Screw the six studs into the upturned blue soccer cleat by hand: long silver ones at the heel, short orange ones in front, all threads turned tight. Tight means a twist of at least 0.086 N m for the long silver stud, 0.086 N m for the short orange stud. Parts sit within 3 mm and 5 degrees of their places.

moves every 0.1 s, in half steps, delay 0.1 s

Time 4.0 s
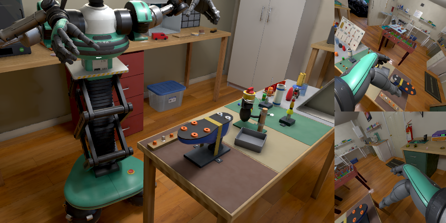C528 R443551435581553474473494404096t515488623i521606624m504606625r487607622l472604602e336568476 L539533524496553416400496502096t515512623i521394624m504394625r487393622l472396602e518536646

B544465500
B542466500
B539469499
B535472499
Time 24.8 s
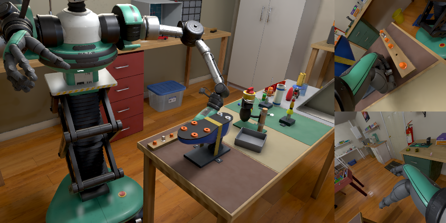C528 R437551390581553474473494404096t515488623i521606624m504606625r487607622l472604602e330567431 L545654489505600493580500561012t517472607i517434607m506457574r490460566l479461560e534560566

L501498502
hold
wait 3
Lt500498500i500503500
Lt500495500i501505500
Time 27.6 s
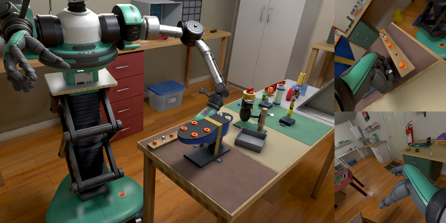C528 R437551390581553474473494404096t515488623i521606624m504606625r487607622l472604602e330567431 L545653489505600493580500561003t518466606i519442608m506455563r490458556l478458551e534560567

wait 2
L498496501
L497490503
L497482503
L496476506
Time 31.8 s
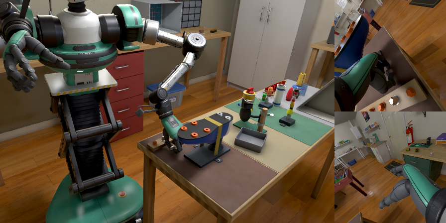C528 R437551390581553474473494404096t515488623i521606624m504606625r487607622l472604602e330568430 L515651457507600505436501577003t518466606i519442608m506455563r490457556l478458551e535569543

L500512500
L498512501
L500508500
L500504500
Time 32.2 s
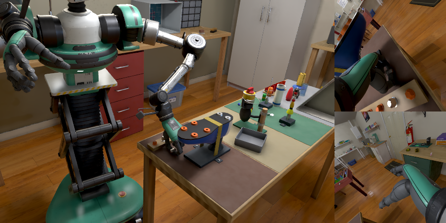C528 R437551390581553474473494404096t515488623i521606624m504606625r487607622l472604602e330568430 L516653457508600505436501577003t518466606i519442608m506455563r490457556l478458551e535570542

hold
hold
Lt501496498i500504498
Lt500499499i500501499
Lt500501500i500499500
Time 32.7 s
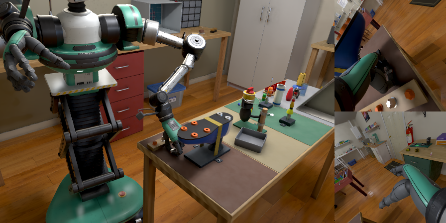C528 R437551390581553474473494404096t515488623i521606624m504606625r487607622l472604602e330568431 L516654457508600505436501577003t518466606i519442607m506455563r490457556l478458551e535570542

Lt500502500i500499500
Lt500503500i500498500
Lt500503500i500497500
Lt500506501i500492501m500501502r500501501l500501501
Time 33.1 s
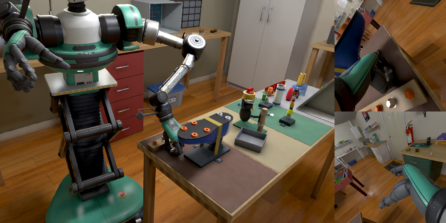C528 R437551390581553474473494404096t515488623i521606624m504606625r487607622l472604602e330568430 L516654457508600505436501577006t518469606i519441607m506455563r490457556l478458551e535570542

Lt499508500i498490501m500501505r500501502l500500503
Lt499508500i498490501m500502507r500502506l500501503
Lt499506500i498493501m500501507r500501504l501502506
Li499495501m500500506r500503504
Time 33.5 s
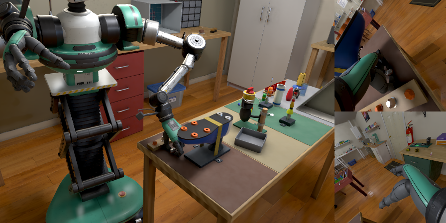C528 R437551390581553474473494404096t515488623i521606624m504606625r487607622l472604602e330568430 L516654457508600505436501577016t517475606i518432607m506456567r490458558l478459553e535570542

Lt499503500r500502503l500500503
L499498503t499502501r500501503l500500502
L499492503i499498501m500500501r500500502
L499486503i499500502m500500501e502488499
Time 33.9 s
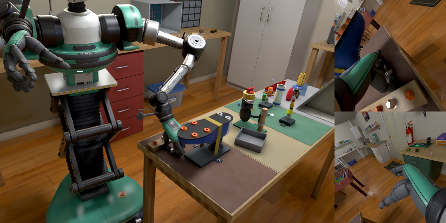C528 R437551389581553474473494404096t515488623i521606624m504606625r487607622l472604602e330568430 L516653457508600505436501577018t517476606i517428607m506456573r490461564l478460558e535570542

L497476504i500502501r500499502l501500501
L495468504t500502501i500504500
L494468507t501499500
L494472507t501497500
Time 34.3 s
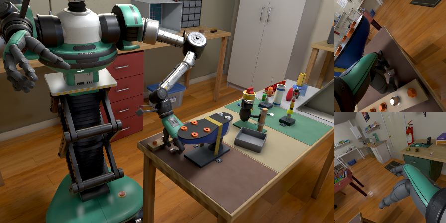C528 R437551390581553474473494404096t515488623i521606624m504606625r487607622l472604602e330568431 L515648458508600505436501577019t516478607i517430608m506456574r490460566l479461559e535567544

L495482504i500501499
hold
hold
hold
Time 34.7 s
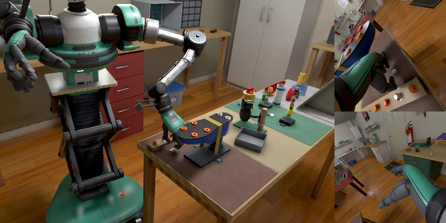C528 R437551390581553474473494404096t515488623i521606624m504606625r487607622l472604602e330568431 L514645459508600505436501577016t517475607i517432608m506456574r490460566l479461560e536567545

Lt500500501i500499502
Lt501505508i498492511
Lt502519516i497478517
Lt501530516i498470514
Lt499530509i500475506
Lt497520501i501486499
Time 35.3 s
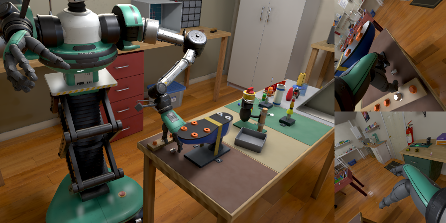C528 R437551390581553474473494404096t515488623i521606624m504606625r487607622l472604602e330568431 L514645459508600505436501577052t519497624i514404626m506456574r490460566l479461560e536567544

Lt497510498i501494498
Lt497506498
Lt497506498
Lt497501499i500501500
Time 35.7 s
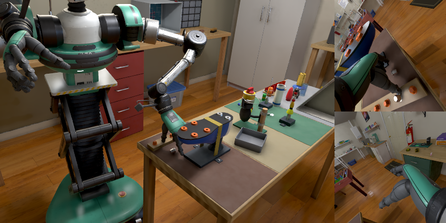C528 R437551389581553474473494404096t515488623i521606624m504606625r487607622l472604602e330568431 L514645458508600505436501577066t517508624i515398625m506456574r490460566l479461560e536567544

L494486507503502496500t498494500i500506500
L490468511506504493500t498488500i500510500
L488444512508506488500t499488500
L486428513509506482500t500489500i500509500
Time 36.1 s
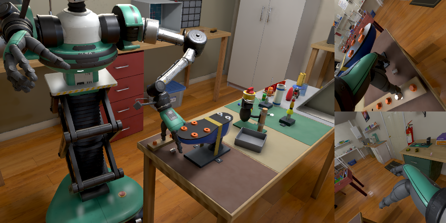C528 R437551390581553474473494404096t515488623i521606624m504606625r487607622l472604602e330568431 L513641460511599507438501578053t515500625i515408626m506456574r490460566l479461560e536565545

L488410508513508481500t500488500i500512500e504468485
L489400505513508481500t500488500i500512500e504460480
L492394502513508481500t500489500i500510500
L496392500513508481500t500491500i500511500
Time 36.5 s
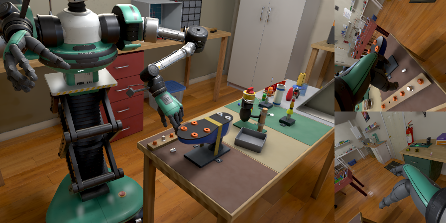C528 R437551390581553474473494404096t515488623i521606624m504606625r487607622l472604602e330568431 L512625462523596513442503581035t515487625i515419626m506456574r490460566l479461560e536560542

L497392497513508481500t500491500i500511500
L497394497511508482500t500492500i500506500
L493438494511508482500t500497500i500504500
L490500492513508481500t500501500e492490455
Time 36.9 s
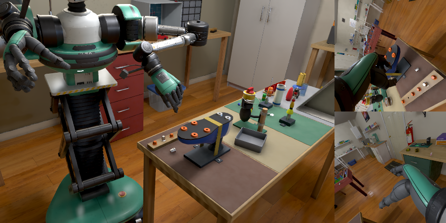C528 R437551390581553474473494404096t515488623i521606624m504606625r487607622l472604602e330568431 L511602462537591519447504585018t515477625i515431626m506456574r490460566l479461560e536553538

L490558492513508481500t500496499i500507499m500500499r500500499l500500499
L493590494511508482500t500498500i500501500m500500501r500500501l500501500
L496608500511508482500m500500501
L498612501510510480500m500500501r500500501e483542455
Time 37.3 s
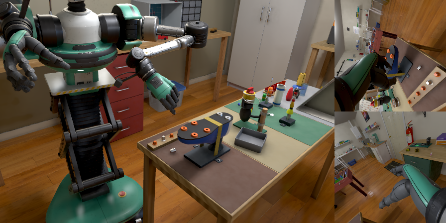C528 R437551389581553474473494404096t515488623i521606624m504606625r487607622l472604602e330567431 L510613461551582525453502588013t515474624i515434625m506457574r490460566l479461559e534557526

L501608497510510480500e481540454
L503600492511508482500e480540456
L507584486510508484500l500499500e477536460
L512566483508508485500
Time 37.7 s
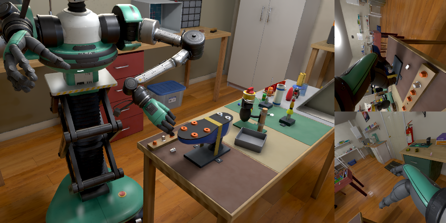C528 R437551390581553474473494404096t515488623i521606624m504606625r487607622l472604602e330567431 L511634460564571529458501591014t515474625i516433626m506456575r490460566l479462560e529565517

L513542485507506486500
L510524489506504489500
L506510493
L502504495
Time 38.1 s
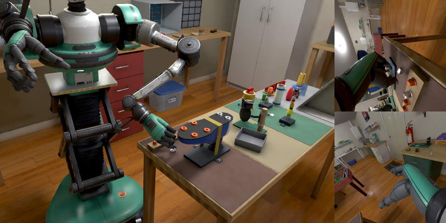C528 R437551390581553474473494404096t515488623i521606624m504606625r487607622l472604602e330567431 L513642457571564530462500592014t515474625i516433626m506456575r490460567l478461560e526568513

L501502497500502500500
hold
hold
Lt500499500i500501500
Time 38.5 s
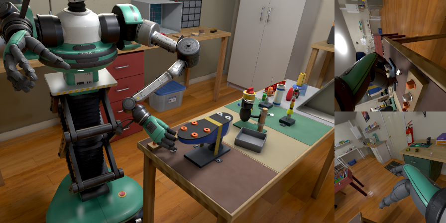C528 R437551390581553474473494404096t515488623i521606624m504606625r487607622l472604602e330567431 L514642456572563529463500593014t515474625i516433626m506456575r490460567l478461560e526569513

L502504499
L503508501
L503510501
L503510501
L500512500
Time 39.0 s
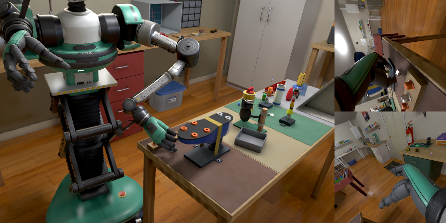C528 R437551390581553474473494404096t515488623i521606624m504606625r487607622l472604602e330567431 L514644456572563529463500593013t515473625i516434626m506457575r490460567l478461560e526569513

L498512501
L498512501
L500510500
L500510500
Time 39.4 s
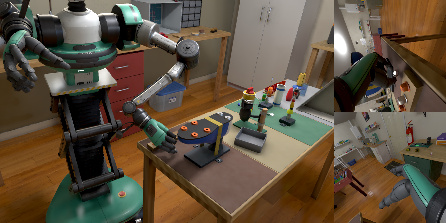C528 R437551389581553474473494404096t515488623i521606624m504606625r487607622l472604602e330567431 L514647456572563529463500593013t515473625i516434626m506457575r490460567l478461560e525571512

L500508500
L500508500
L500506500
L500506500
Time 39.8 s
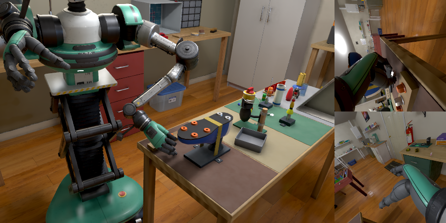C528 R437551390581553474473494404096t515488623i521606624m504606625r487607622l472604602e330567431 L514649456572563529463500593013t515473625i516434626m506457575r490460567l478461560e525572512

L500506500
L500508500
L500500500
hold
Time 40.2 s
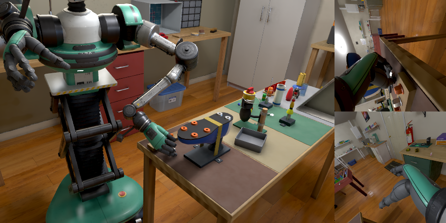C528 R437551390581553474473494404096t515488623i521606624m504606625r487607622l472604602e330567431 L514650456572563529463500593013t515473625i515434626m506457575r490460567l478461560e525572512

hold
Li499500500
hold
hold
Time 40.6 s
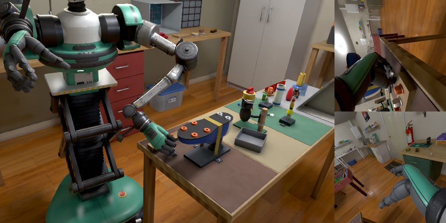C528 R437551390581553474473494404096t515488623i521606624m504606625r487607622l472604602e330567431 L514649456572563529463500593013t515473625i515434626m506457575r490460567l478461560e525572512

Lt500499500i500502500
L501498502t500494500i501507500
hold
Lt500494500i501507500
Lt500495500i501507500
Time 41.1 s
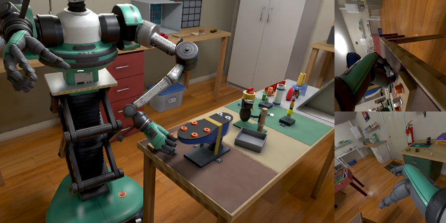C528 R437551390581553474473494404096t515488623i521606624m504606625r487607622l472604602e330567431 L514649456572563529463500593006t515468625i516439626m506457575r490460567l478461560e525572512

L498500501t500496499i500505499m500500499r500500499
L498502501t501492497i501509496m500500497r500500498l500500498
Lt502487496i502512495r500500497l501500497
L500502500m500500497r500500497
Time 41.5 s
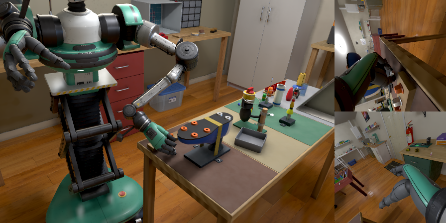C528 R437551390581553474473494404096t515488623i521606624m504606625r487607622l472604602e330567431 L514649456572563529463500593004t515468625i516442625m506456572r490460565l479461558e525572512

Lt501487496i502512496m500500497r500500497l501499497
Lm500500497r500500497
Lm500500497r500500497l500500498
Lm500500497r500500497l500500498
hold
Lm500500497r500499497l500499498
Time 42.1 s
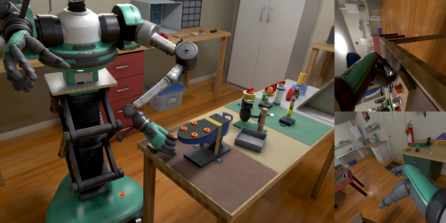C528 R437551390581553474473494404096t515488623i521606624m504606625r487607622l472604602e330567431 L514649456572563529463500593003t515467624i516442625m507456567r490460559l479460553e525572512

hold
Lm500500497l500499498
Lm500500497r499499498
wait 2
L499494503m500499499r500498499
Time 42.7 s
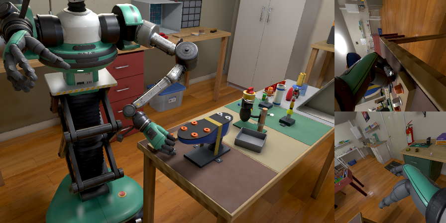C528 R437551390581553474473494404096t515488623i521606624m504606625r487607622l472604602e330567431 L514649456572563529463500593003t515467624i516442625m507456563r490459556l478459551e525572512

L497488503
L497480503
L495476504
L496472506
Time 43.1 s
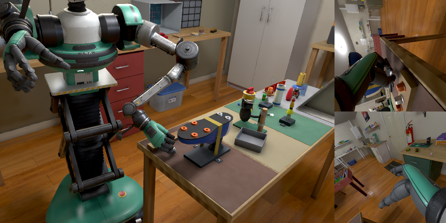C528 R437551389581553474473494404096t515488623i521606624m504606625r487607622l472604602e330567431 L514647457572564529463500593004t515467624i516442625m507455562r490457556l478459551e525572513

L494470507
L497480503
L498492501
hold
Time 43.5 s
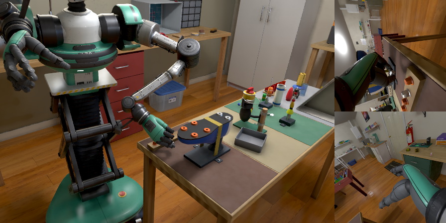C528 R437551390581553474473494404096t515488623i521606624m504606625r487607622l472604602e330567431 L513642458572564529463500593004t515467624i516442625m507455562r490457556l478459551e527569514

hold
L497486503493494503500
L495472509484490508500
L494456511476484509500
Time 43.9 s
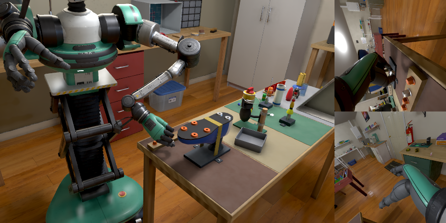C528 R437551389581553474473494404096t515488623i521606624m504606625r487607622l472604602e330567431 L512640458569567528459504591004t515467624i516442625m507455562r490457556l478459551e528569516

L494446511470482512500e516484526
L494438511468480513500e517480527
L496430511468480513500e516478530
L497426508470480512500
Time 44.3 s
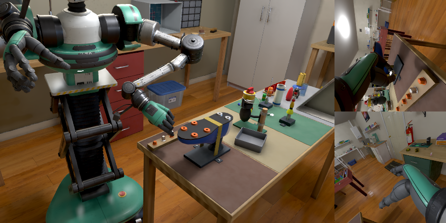C528 R437551390581553474473494404096t515488623i521606624m504606625r487607622l472604602e330568431 L511629460560577521448517584004t515467624i516442625m507455562r490457556l478459551e530566520

L499426507470480512500
L500428504470480512500
L503428503468480513500
L506430504469480514500e510480526
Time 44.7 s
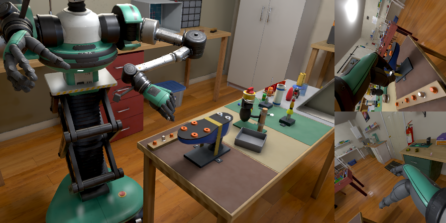C528 R437551390581553474473494404096t515488623i521606624m504606625r487607622l472604602e329567431 L510612461550586509434531568004t515467624i516442625m507455562r490457556l478459551e534562528

L511430506471480513500e509478529
L523434507470480512500e512480541
L536440512468480513500
L550456517468480513500
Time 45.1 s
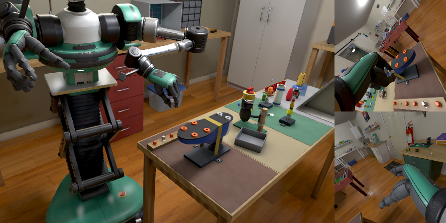C528 R437551389581553474473494404096t515488623i521606624m504606625r487607622l472604602e329567431 L513600462542591498423537552004t515467624i516442625m507455562r490457556l478459551e535559533

L561470518468480513500
L568486519468480513500
L569494521468480513500
L569498521470480512500
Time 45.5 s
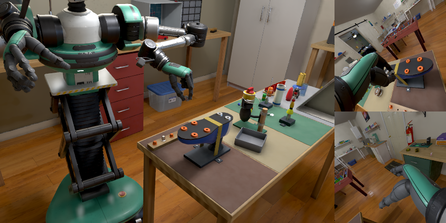C528 R437551390581553474473494404096t515488623i521606624m504606625r487607622l472604602e330567431 L527595466534592480412538529004t515467624i516442625m507455562r490457556l478459551e536557554

L569500521470480512500
L569502521468480513500
L569500521468480513500
L569502521468480513500
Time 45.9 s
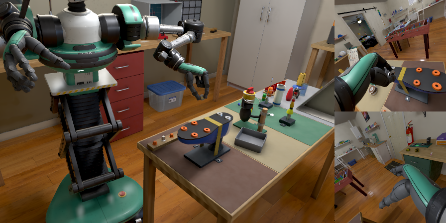C528 R437551390581553474473494404096t515488623i521606624m504606625r487607622l472604602e329567431 L540595469530589466407535510004t515467624i516442625m507455562r490457556l478459551e534556565

L569502521468480513500
L569502521468480513500
L567504520468480513500
L557516518468480513500
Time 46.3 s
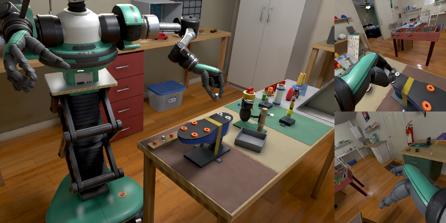C528 R437551390581553474473494404096t515488623i521606624m504606625r487607622l472604602e330567431 L554595472528582450404526490004t515467624i516442625m507455562r490457556l478459551e531554576

L542528514468480513500
L522534510470480512500
L507536506474482510500
L499528503479488507500
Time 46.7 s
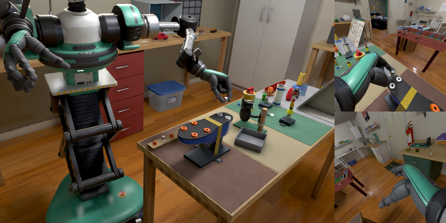C528 R437551390581553474473494404096t515488623i521606624m504606625r487607622l472604602e330567431 L562602475530571436405512470004t515467624i516442625m507455562r490457556l478459551e529554580

L498518501485492507500
L498508501493494503500
L500504500
hold
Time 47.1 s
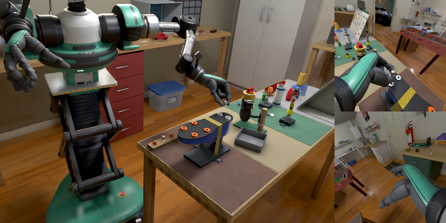C528 R437551390581553474473494404096t515488623i521606624m504606625r487607622l472604602e330567431 L562604475530567432407507465004t515467624i516442625m507455562r490457556l478459551e529554580

L500500500
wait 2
L504502485
L507506468
L510514460
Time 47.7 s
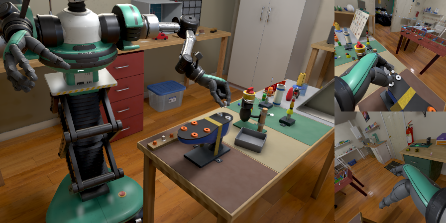C528 R437551390581553474473494404096t515488623i521606624m504606625r487607622l472604602e330567431 L562605473531567433407508465004t515467624i516442625m507455562r490457556l478459551e531556576

L509518463
L507514477
hold
hold
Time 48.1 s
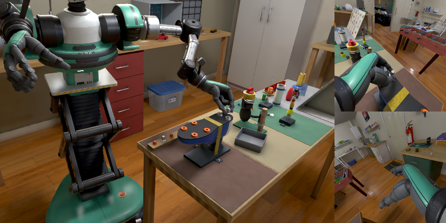C528 R437551389581553474473494404096t515488623i521606624m504606625r487607622l472604602e330567431 L564608466531567433407508465004t515467624i516442625m507455562r490457556l478459551e533558571

hold
hold
hold
L500502500
L500506500
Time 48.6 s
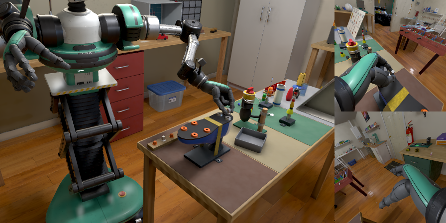C528 R437551389581553474473494404096t515488623i521606624m504606625r487607622l472604602e330567431 L564608466531567433407508465004t515467624i516442625m507455562r490457556l478459551e533558571

L498508501
L500508500
L500506500
L500506500
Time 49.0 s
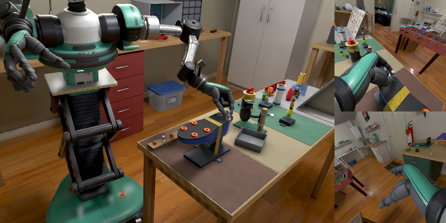C528 R437551390581553474473494404096t515488623i521606624m504606625r487607622l472604602e330567431 L564609466531567433407508465004t515467624i516442625m507455562r490457556l478459551e533558571

L500506500
L500506500
L500506500
L498506501
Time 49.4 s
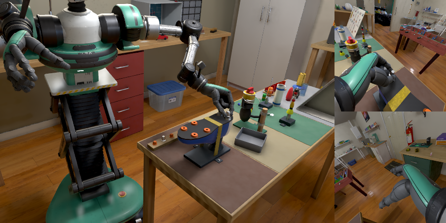C528 R437551390581553474473494404096t515488623i521606624m504606625r487607622l472604602e330567431 L564611466531567433407508465003t515466624i516442625m507455562r490457556l478459551e533559570

L498506501
L498506501
L500498500
hold
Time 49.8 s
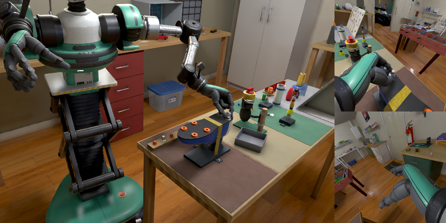C528 R437551390581553474473494404096t515488623i521606624m504606625r487607622l472604602e330567431 L564611467531567432407508465002t516466624i516441626m507455562r490457556l478459551e533559570

hold
hold
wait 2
L500500500500516500500
L503500501500532500500
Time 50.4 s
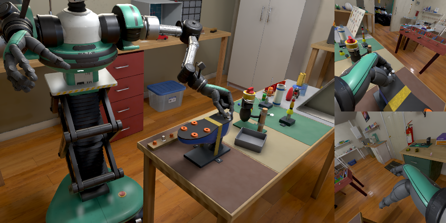C528 R437551390581553474473494404096t515488623i521606624m504606625r487607622l472604602e330567431 L564611466530567432406507466002t516465624i516441626m507455562r490457556l478459551e532558572

L503500503498538501500
L503500503498538501500
L504498500500538500500
L503496501500538500500
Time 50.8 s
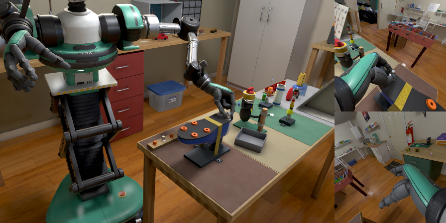C528 R437551390581553474473494404096t515488623i521606624m504606625r487607622l472604602e330567431 L565611467513567427401507489002t516465624i516441626m507455562r490457556l478459551e530555579

L503494501500532500500
L502494499498526501500
L500494500497516499500
L498494501499506498500
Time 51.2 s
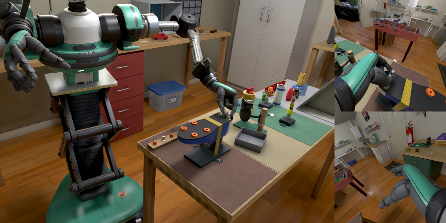C528 R437551389581553474473494404096t515488623i521606624m504606625r487607622l472604602e330567431 L565611466495567426401507513002t515465624i516441626m507455562r490457556l478459551e527553583

hold
hold
Lt501493498i502510497
L498492501t500498499i500503499
L498486501t500501500i500499500
